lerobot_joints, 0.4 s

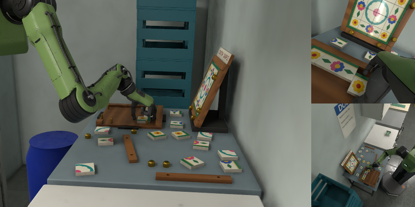R joints -11 34 119 -84 81, 421 -362 869, 20 10 -97, 46 -89 0, 41, tips 16 8 124, 15 85 126, 7 42 70, -10 42 61. Torso joints 753. Base. Camera -639 -997 1283, 84 46 -27, 49 -87 3
{"j1.pos": -11.0, "j2.pos": 33.8, "j3.pos": 119.2, "j4.pos": -83.8, "j5.pos": 81.1, "grip.pos": 43, "thumb_x.pos": 15.6, "thumb_y.pos": 7.8, "thumb_z.pos": 124.3, "index_x.pos": 15.1, "index_y.pos": 85.0, "index_z.pos": 125.5, "middle_x.pos": 6.6, "middle_y.pos": 42.4, "middle_z.pos": 70.4, "ring_x.pos": -9.9, "ring_y.pos": 41.8, "ring_z.pos": 61.3, "t1.pos": 752.6, "forward.pos": 0.0, "left.pos": 0.0, "turn_left.pos": 0.0}

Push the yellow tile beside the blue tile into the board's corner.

{"j1.pos": -15.0, "j2.pos": 36.7, "j3.pos": 121.0, "j4.pos": -76.2, "j5.pos": 79.1, "grip.pos": 42, "thumb_x.pos": 15.5, "thumb_y.pos": 8.0, "thumb_z.pos": 124.3, "index_x.pos": 15.0, "index_y.pos": 85.2, "index_z.pos": 125.5, "middle_x.pos": 6.6, "middle_y.pos": 43.1, "middle_z.pos": 74.5, "ring_x.pos": -9.9, "ring_y.pos": 40.5, "ring_z.pos": 66.1, "t1.pos": 752.6, "forward.pos": 0.0, "left.pos": 0.0, "turn_left.pos": 0.0}
